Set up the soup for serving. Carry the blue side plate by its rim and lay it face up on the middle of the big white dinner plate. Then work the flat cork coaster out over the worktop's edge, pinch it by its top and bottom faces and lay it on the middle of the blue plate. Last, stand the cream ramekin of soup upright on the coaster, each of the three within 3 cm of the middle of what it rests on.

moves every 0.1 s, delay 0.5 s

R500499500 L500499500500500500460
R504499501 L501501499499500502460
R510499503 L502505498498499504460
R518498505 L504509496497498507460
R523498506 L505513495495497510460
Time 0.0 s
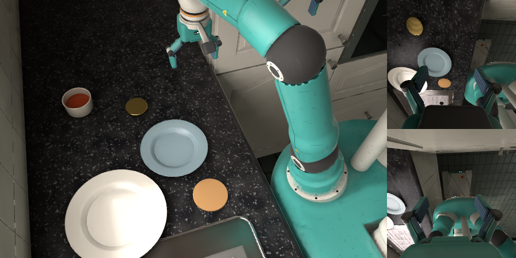C554 R571656462500600500595500530096e635606429 L501658421500600500595500530096e542598361

R529499508 L506516494493497513460
R534499511 L507518494492497514463
R537498512 L508519493492496515500
R537498511 L507520493492496515500
R535499510 L507520493492497515500
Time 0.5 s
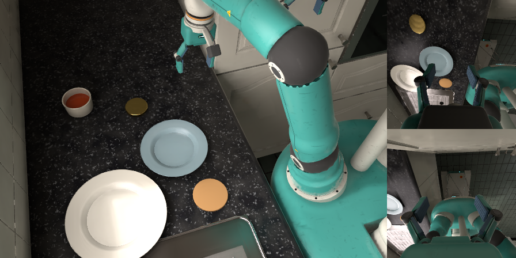C554 R578656464500600500595500530096e641604429 L502663419490599495594511532055e543598360

R530499509 L507520493492496515500
R524499507 L507520493493496515500
R518499506 L507519493493496515500
R511498503 L508519493492496515500
L508520494492496515500
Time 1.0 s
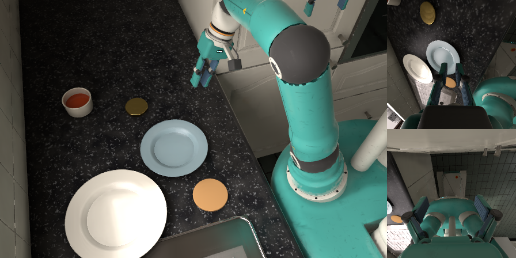C554 R599656471500600500595500530096e656600429 L507675415461589477583545534018e543598362

L507520494492496515500
L507519493492496514500
R500499500 L507518493492496514500
L506517493492496515500
L503515494492497515500
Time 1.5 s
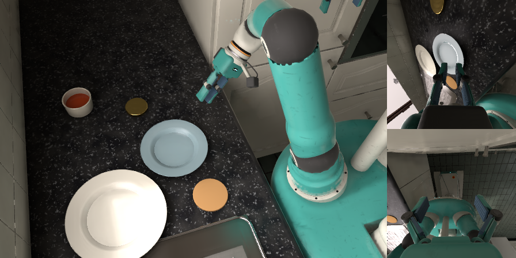C554 R606656473500600500595500530096e662599428 L511687412440570461563571531018e541599377

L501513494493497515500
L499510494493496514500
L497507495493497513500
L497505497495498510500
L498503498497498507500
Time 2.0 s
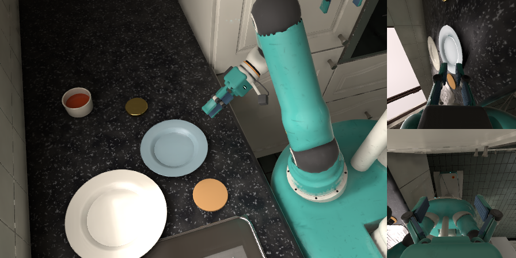C554 R606656473500600500595500530096e662599428 L513696409427546449541589523018e540608403

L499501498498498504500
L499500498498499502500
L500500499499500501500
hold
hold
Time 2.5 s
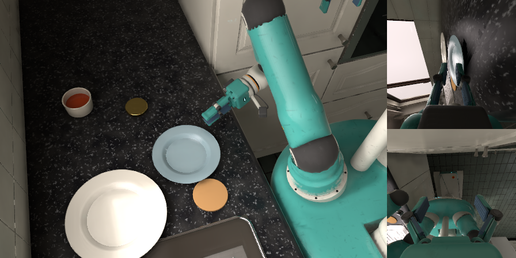C554 R606656473500600500595500530096e662599428 L512700407423524442519597515018e538620418

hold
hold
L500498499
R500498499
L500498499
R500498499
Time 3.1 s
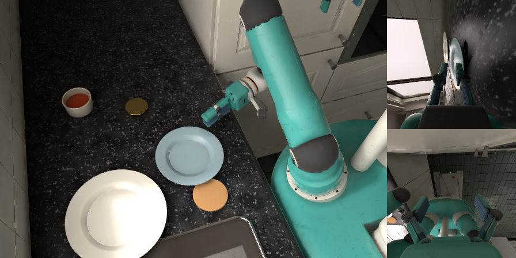C554 R606656473500600500595500530096e662599428 L512701407423522441517598513018e538622420

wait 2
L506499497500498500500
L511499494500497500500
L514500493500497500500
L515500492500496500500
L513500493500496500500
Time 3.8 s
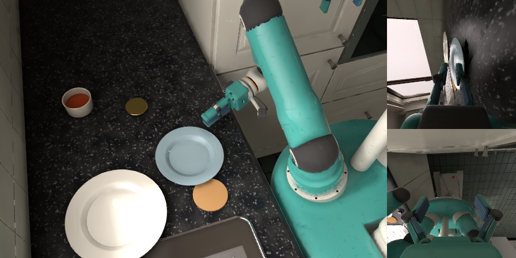C554 R606656473500600500595500530096e662599428 L512700407423522441517598513018e538622419

L510499494500496500500
L507499496
L504499498
hold
hold
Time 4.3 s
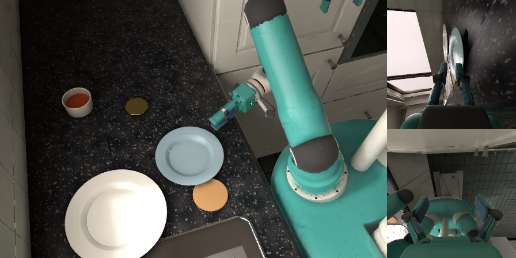C554 R606656473500600500595500530096e662599428 L519701403426522436516598514018e541622421

hold
L500503499
L500507499
L499510498
L498512497
L496511496
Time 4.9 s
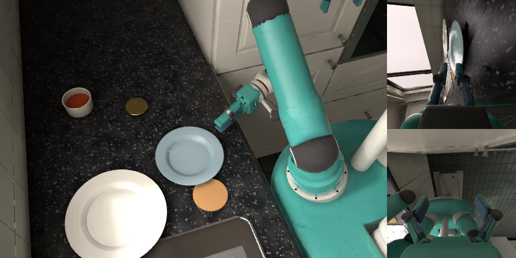C554 R606656473500600500595500530096e662599428 L521701402428522434516598514018e542622422

L493508494
L492505492
L492502491
L492500492
L492499492
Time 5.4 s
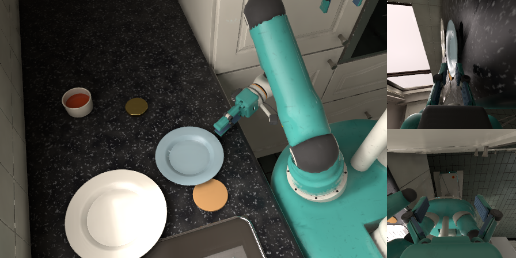C554 R606656473500600500595500530096e662599428 L520707401428521434516598514018e540627425

L494499494
L495499495
hold
hold
L500500499500499500482
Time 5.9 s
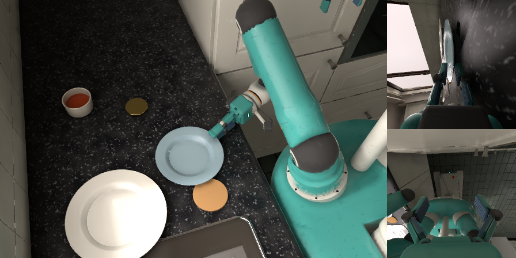C554 R606656473500600500595500530096e662599428 L516708397428522434516598514018e535628423

hold
L500499499500500500500
hold
hold
L500498500
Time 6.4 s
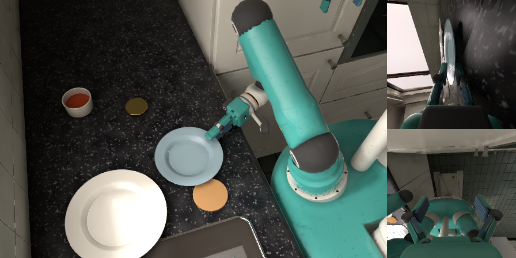C554 R606656473500600500595500530096e662599428 L514708396428522434516598514018e534628423

hold
hold
hold
L499493498500499501500
L497488496500498501500
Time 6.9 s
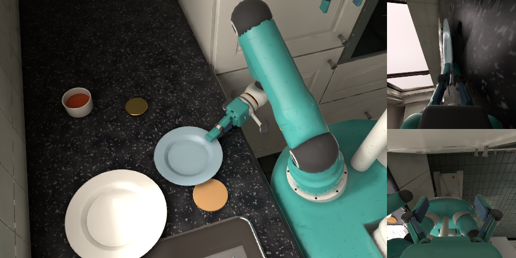C554 R606656473500600500595500530096e662599428 L514709396428522434517597515004e534628422

L494484494500497500500
L491481492500496500500
L486480488500495500500
L481482484500495500500
L475487480500495500500
L470491476500495501500
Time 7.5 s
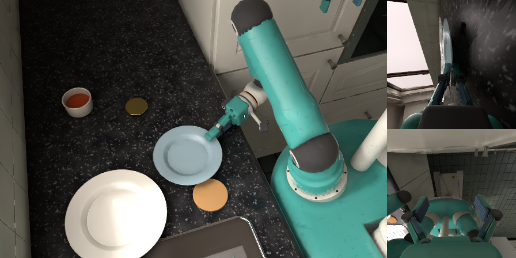C554 R606656473500600500595500530096e662599428 L513706395430523433516597516004e533624418

L467494474501495500500
L465496472501495500500
L464497472501495500500
L465497472500495500500
L465497472500495500500
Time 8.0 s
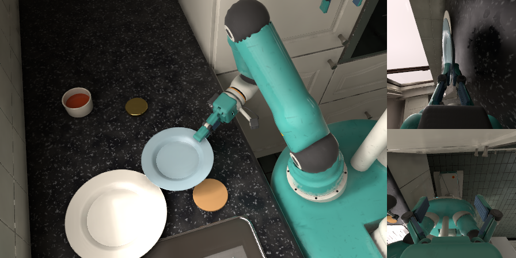C554 R606656473500600500595500530096e662599428 L502698387437525427517597519004e525616401

L465498473501495500500
L467499474501496500500
L470501477500496500500
L474503481501496500500
L480506485501496500500
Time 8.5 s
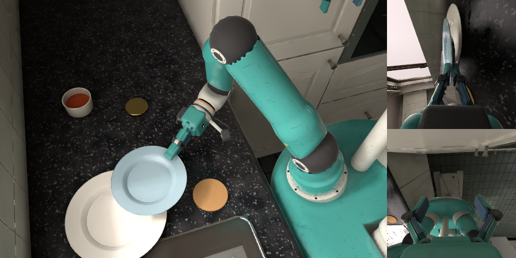C554 R606656473500600500595500530096e662599428 L483696371445528421516596523004e518615385

L486507490501498500500
L492509494502499499500
L496508496
L498507498501500499500
L499505499501500499500
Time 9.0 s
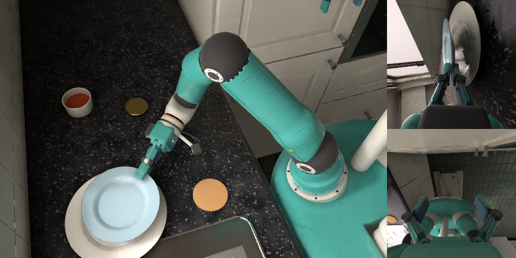C554 R606656473500600500595500530096e662599428 L466698357454531417515595527004e514617377

L500503499
hold
hold
L500499500501500500500
hold
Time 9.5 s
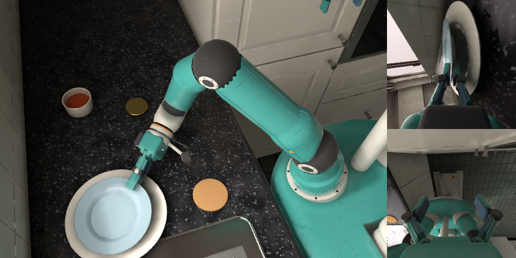C554 R606656473500600500595500530096e662599428 L463703355455535418517594531004e512619377

hold
L500499500500500500511
hold
hold
hold
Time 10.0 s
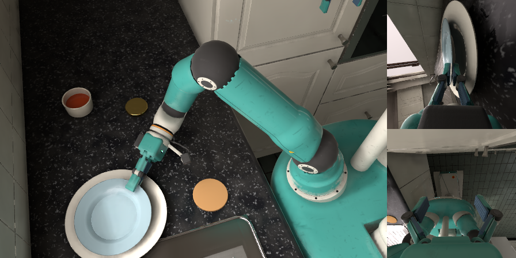C554 R606656473500600500595500530096e662599428 L463703355455535418517594531004e511619377

L501499499501500499500
L501499499504500498500
L500499499507500496500
L500500499511500494500
L500500499514500493500
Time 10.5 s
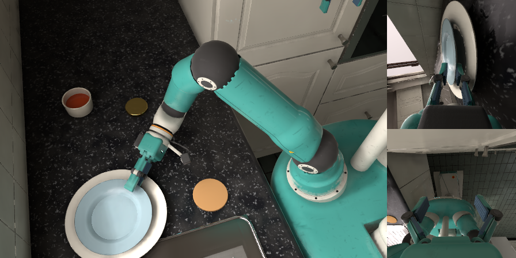C554 R606656473500600500595500530096e662599428 L463704355455535418517594531017e511619377

L500500499515500492500
L501499500514500492500
L502498504510500495500
L504496508506500497500
L505494510503500498500
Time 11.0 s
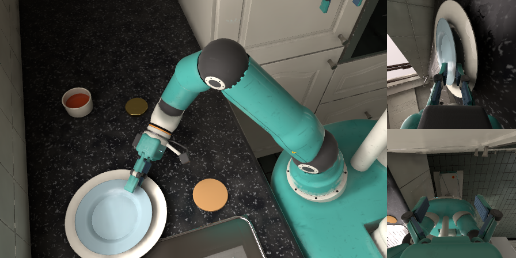C554 R606656473500600500595500530096e662599428 L463704355459552425525586546017e516614372

L506493511
L506492509
L505492507
hold
hold
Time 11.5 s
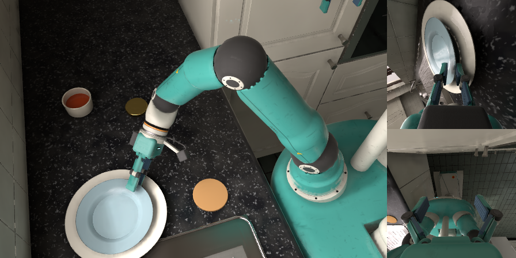C554 R606656473500600500595500530096e662599428 L465703359465567435532574559017e522609368

hold
L500499500
hold
L502494501498499501500
L505490502496497501500
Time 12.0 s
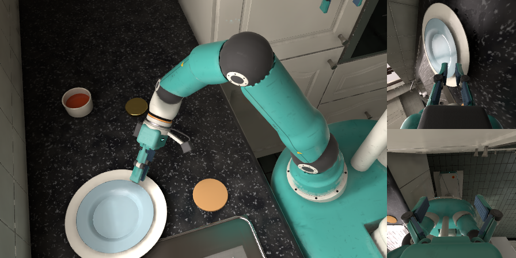C554 R606656473500600500595500530096e662599428 L466701361465567435532574559017e524608369

L511489500495495502500
L518490497493493502500
L527493492491492503500
L534496487490491503500
L540500483490490503500
L543504481490490503500
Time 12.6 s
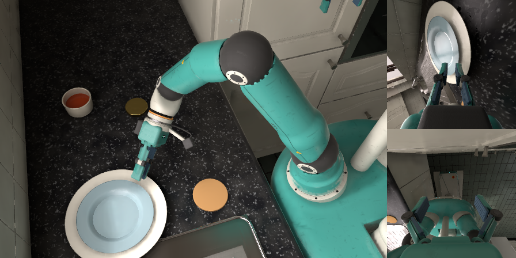C554 R606656473500600500595500530096e662599428 L469698362466563430528578556017e524608370

L543506480489491503500
L541507482489491503500
L535507485491491503500
L529507488492492502500
L521507491494493501500
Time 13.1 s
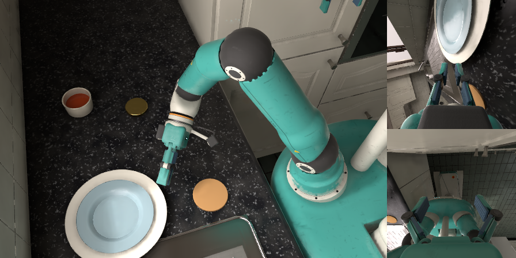C554 R606656473500600500595500530096e662599428 L490697353477545414513589543017e523608372

L514506495496495501500
L507503497497497501500
L502500499499499500500
hold
hold
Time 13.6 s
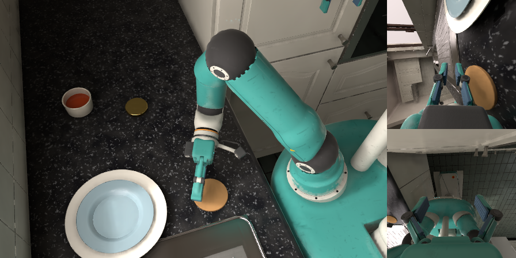C554 R606656473500600500595500530096e662599428 L505701347487531406505595531017e516615378

L500502499
L500506499
L501509500
L501510500
L500509500
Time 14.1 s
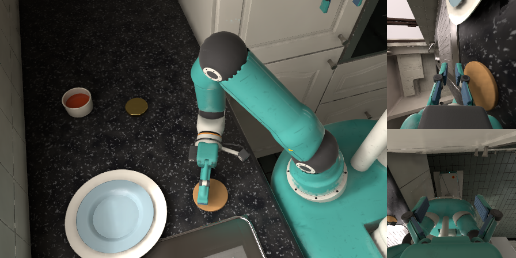C554 R606656473500600500595500530096e662599428 L507702346489529405503596529017e515617380

L500506501
L503504505
L507501510
L512501517
L515501522
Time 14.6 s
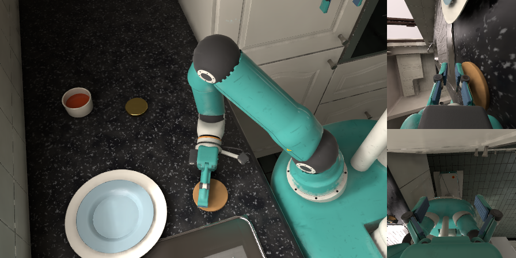C554 R606656473500600500595500530096e662599428 L507707347489529405503596529016e511621382

L517501527
L519501530
L521501531
L521501531
L520501531
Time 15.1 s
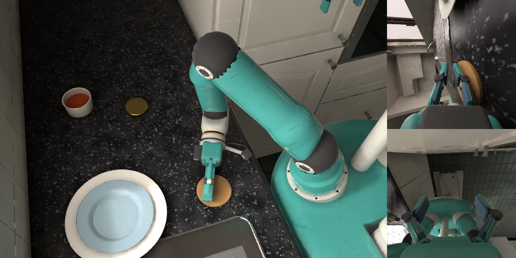C554 R606656473500600500595500530096e662599428 L512708353489529405503596529014e512622388

L520501531
L520501530
L520501530
L519501529
L518501526
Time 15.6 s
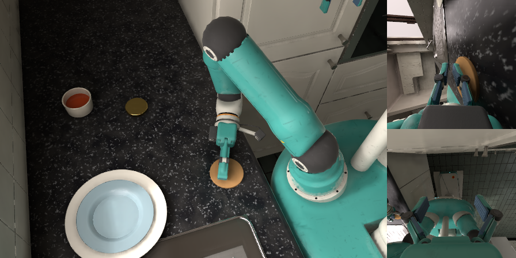C554 R606656473500600500595500530096e662599428 L523708369488529405503596529014e518623402

L515501523
L513501520
L510501515
L508501511
L504501507
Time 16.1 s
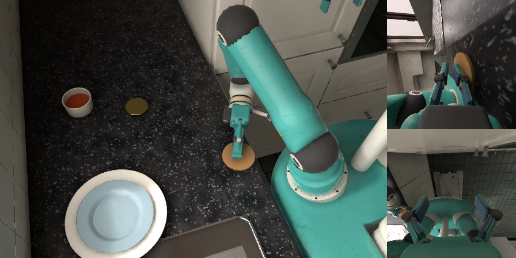C554 R606656473500600500595500530096e662599428 L533708385489529405503596529014e526625414

L502501503
hold
hold
L501497501
L502493502500501500500
